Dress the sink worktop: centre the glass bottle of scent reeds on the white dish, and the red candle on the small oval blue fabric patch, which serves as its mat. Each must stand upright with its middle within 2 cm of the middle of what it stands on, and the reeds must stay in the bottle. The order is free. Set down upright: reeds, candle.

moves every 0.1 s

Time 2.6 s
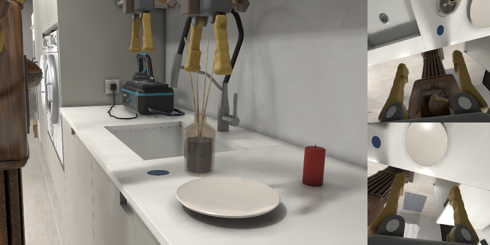C510 R510502415500600500541501409100e436415414 L471492500500600500541500409100e397421522

R498500500 L497500500
R505503504501500497500
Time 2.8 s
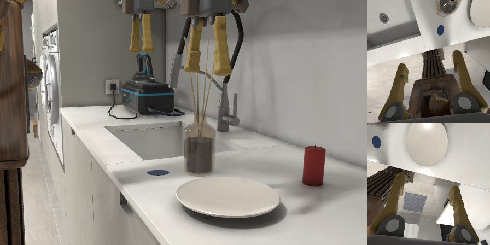C510 R510502416500600500541501409100e436415414 L471492500500600500541500409100e396421522

R514511512503501493500
R526521523505502488500
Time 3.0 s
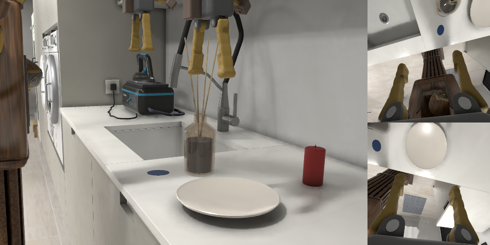C510 R512504418504600502541500409100e437415414 L471492500500600500541500409100e396421522

R537530532506502484500
R544535538507502481500
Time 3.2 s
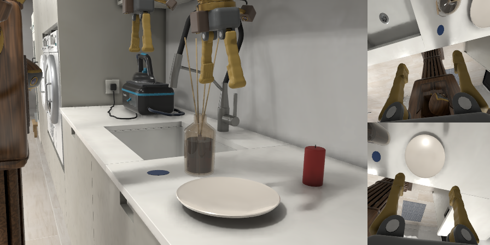C510 R519509423512599505540500408100e439417415 L471492500500600500541500409100e396421522

R547537540508502479485
R548538541509503478500
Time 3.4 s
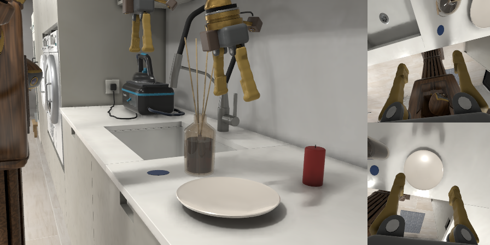C510 R527515429523597509539499408093e444419417 L471492500500600500541500409100e396421522

R548537541510503478500
R549537542510503478500 L498499499
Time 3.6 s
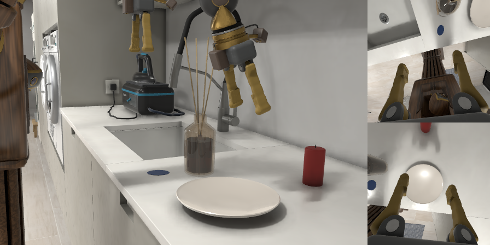C510 R535521436535593513537499407085e449423418 L471492500500600500541500409100e396421522

R549537542509502478500
R549537542509503477500
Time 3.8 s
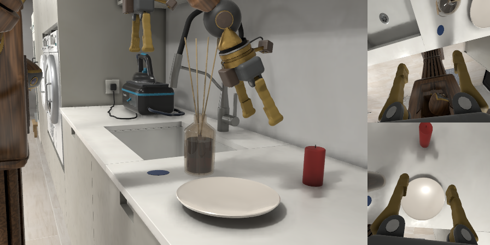C510 R543527443545588516536499407085e455428420 L471492500500600500541500409100e396421522

R548537541509503477500
R548537541509503477500
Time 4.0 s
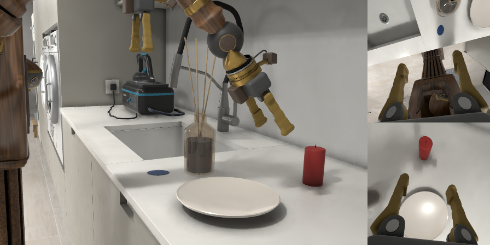C510 R552533449556581519534499406085e460435421 L471492500500600500541500409100e396421522

R547536540509502478500
R543533536508502480500
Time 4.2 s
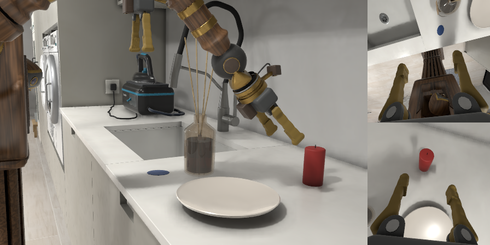C510 R558538454563575521533499406085e466443423 L471492500500600500541500409100e396421522

R535528529507502483500
R524519520506502487500
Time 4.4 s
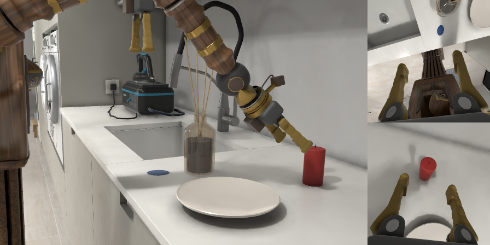C510 R566544461571566524532499405085e471452425 L471492500500600500541500409100e396421522

hold
R504503504
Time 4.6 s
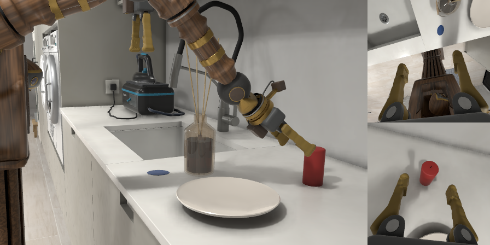C510 R568546463574562524531500405085e473457426 L471492500500600500541500409100e396421522

hold
hold
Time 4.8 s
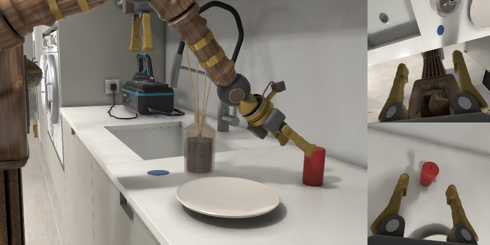C510 R568546463575562525531500405085e473457426 L471492500500600500541500409100e396421522

hold
hold
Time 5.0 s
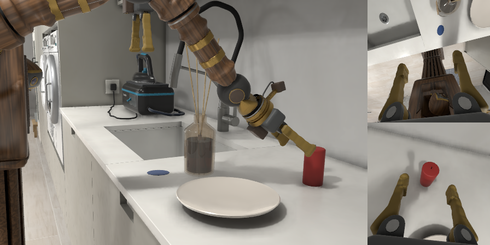C510 R568546463575562525531500405085e473457426 L471492500500600500541500409100e397421522

hold
R497498497
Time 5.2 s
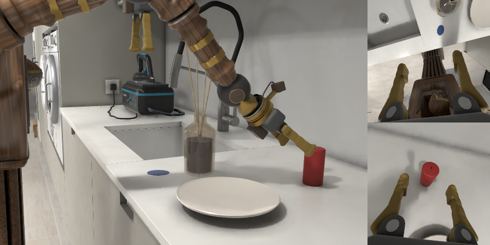C510 R568546463575562525531500405085e473457426 L471492500500600500541500409100e397421522

hold
hold
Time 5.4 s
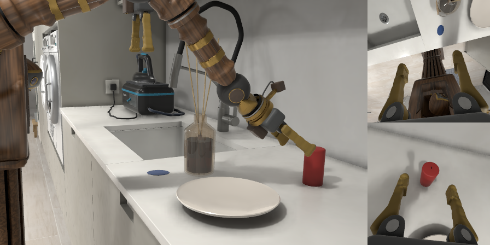C510 R568546463575561525531500405085e473457426 L471492500500600500541500409100e397421522

hold
R499500497
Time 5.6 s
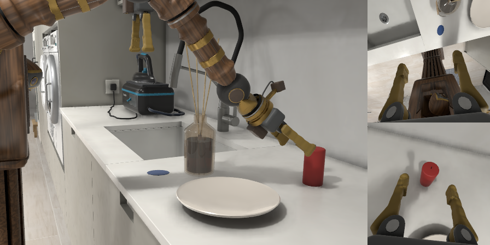C510 R568545463575561525531500405085e473457426 L471492500500600500541500409100e397421522

R505505499
R511511502
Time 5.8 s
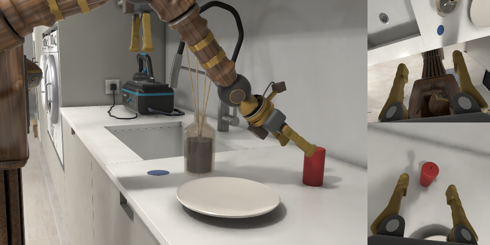C510 R569546463575562525531500405085e473458426 L471492500500600500541500409100e397421522

R520518505
R525522506
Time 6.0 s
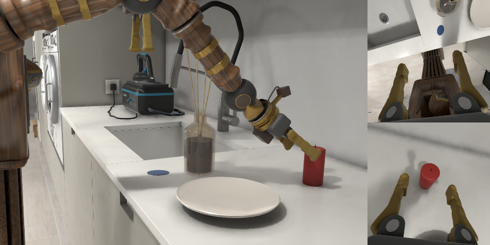C510 R573549464575562525531500405085e474462427 L471492500500600500541500409100e396421522

R525522505
R521520504
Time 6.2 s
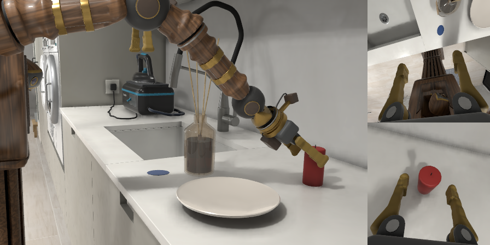C510 R578553466575562525531500405085e476469429 L471492500500600500541500409100e396421522

R513517502499501500500
R507513500499501501500
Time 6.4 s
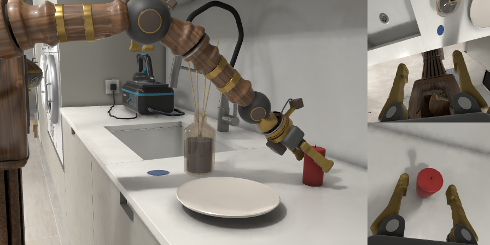C510 R581556466574562524531500405085e477476431 L471492500500600500541500409100e396421522

R501508498
hold
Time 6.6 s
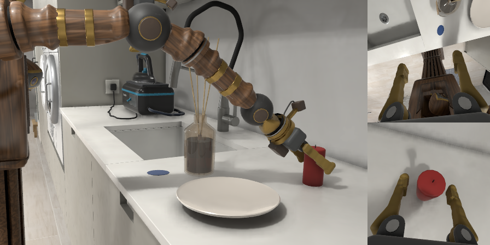C510 R582557467574562524531500405085e477479433 L471492500500600500541500409100e396421522

hold
R493502493500500500460
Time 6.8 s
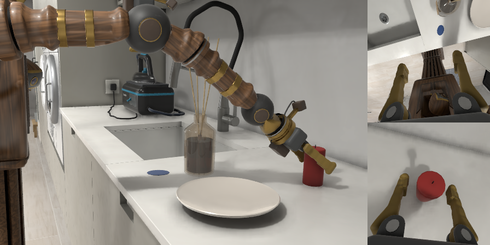C510 R582557467575562524531500405085e477480433 L471492500500600500541500409100e396421522

R493502493500500500460
R493502493500500501460
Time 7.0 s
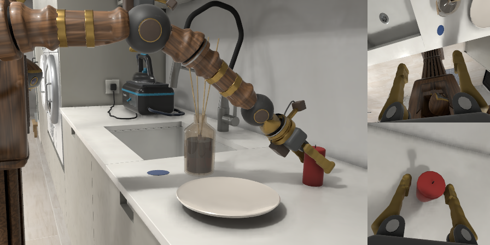C510 R582557468575562525531500405066e477480433 L471492500500600500541500409100e396421522

R493502493500501501460
R492503493499501501460
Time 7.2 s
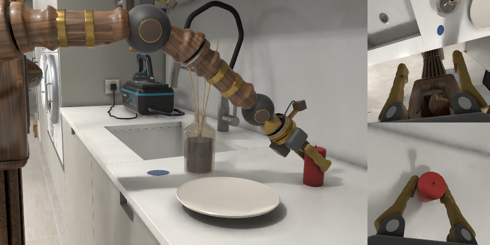C510 R582557467575562525531500405045e477480432 L471492500500600500541500409100e397421522

R492503494499501501490
R492503494500501501490
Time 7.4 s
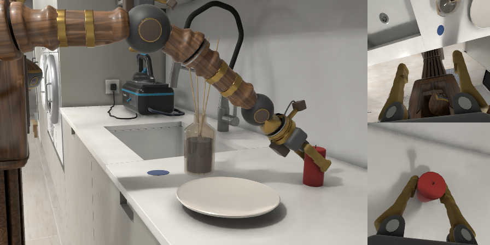C510 R582557467575562524531500405045e477480433 L471492500500600500541500409100e397421522

R492503494500500501490
hold
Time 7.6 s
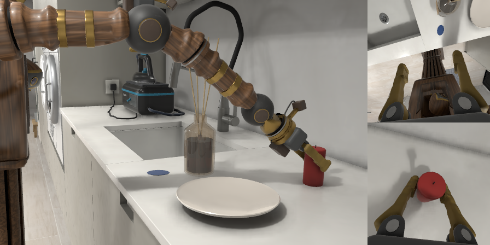C510 R582557468575562524531500405045e477480433 L471492500500600500541500409100e397421522

hold
R492503493
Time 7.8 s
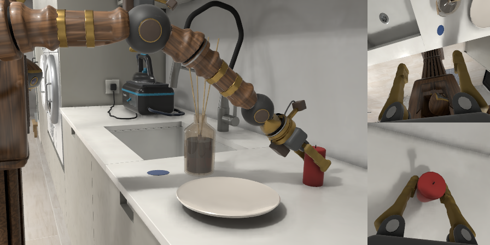C510 R582557468575562525531500405045e477480433 L471492500500600500541500409100e397421522

hold
hold
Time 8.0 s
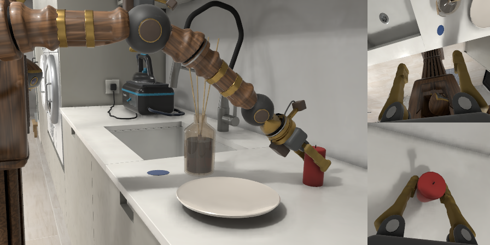C510 R582557468575562525532500405045e477480433 L471492500500600500541500409100e397421522

hold
hold
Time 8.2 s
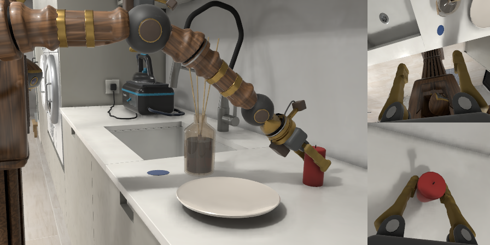C510 R582557468575562525532500405045e477480433 L471492500500600500541500409100e397421522

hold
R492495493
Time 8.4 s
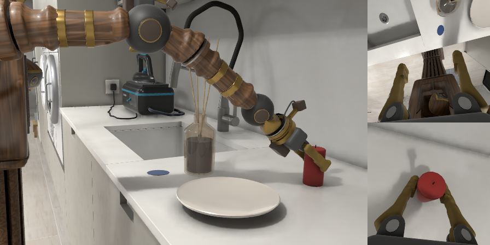C510 R582557468575562525532500405045e477480432 L471492500500600500541500409100e396421522

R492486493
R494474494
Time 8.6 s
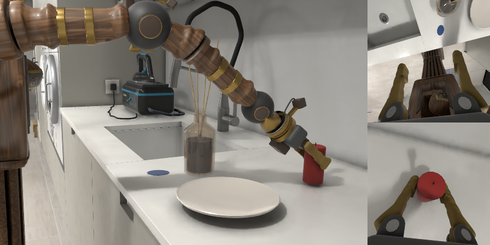C510 R582556467575562525532500405045e477478432 L471492500500600500541500409100e396421522

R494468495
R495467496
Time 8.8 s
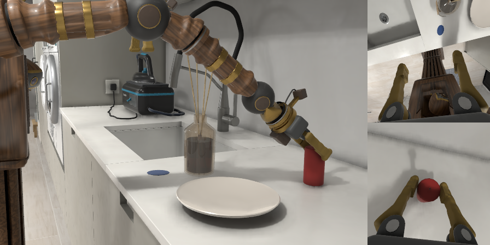C510 R582549467575562525531500405046e476474432 L471492500500600500541500409100e397421522

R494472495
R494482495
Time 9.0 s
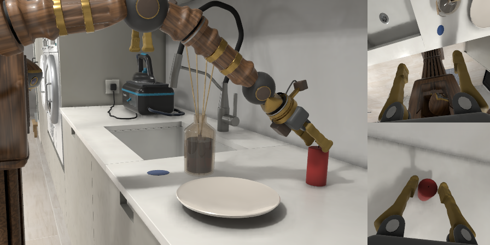C510 R582544468574562525531500405046e475470433 L471492500500600500541500409100e397421522

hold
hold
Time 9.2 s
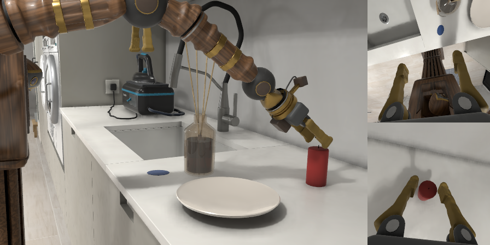C510 R582543467574562525531500405046e475468433 L471492500500600500541500409100e397421522

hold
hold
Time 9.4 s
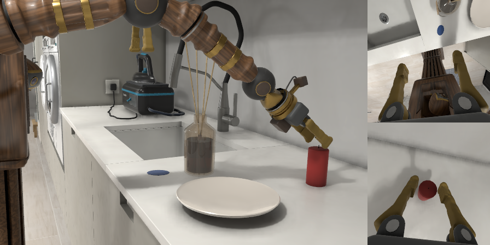C510 R582543467574562524531500405046e475468433 L471492500500600500541500409100e397421522

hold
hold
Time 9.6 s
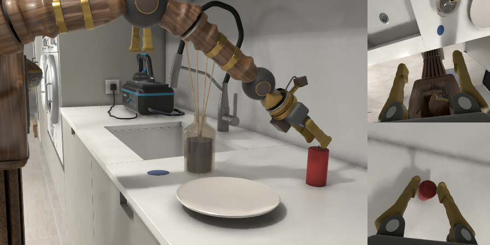C510 R582543467574562525531500405035e475468433 L471492500500600500541500409100e397421522

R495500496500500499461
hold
